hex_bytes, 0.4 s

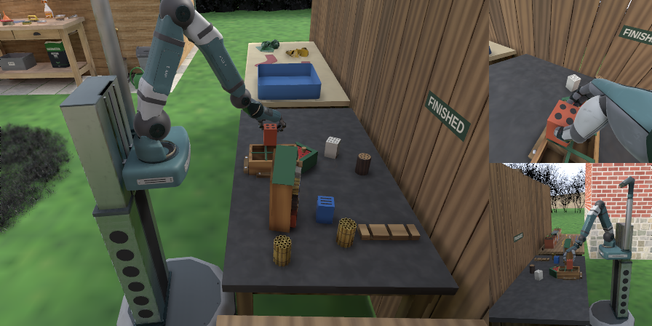R 90 610 1187, 1 88 47, 100 0 -4, 49, tips 15 14 124, 21 78 125, 4 78 126. Base. Camera 1599, -2 55 83, 100 3 0

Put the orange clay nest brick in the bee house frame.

800800800800800800A608008008008008008008008008005577FF808
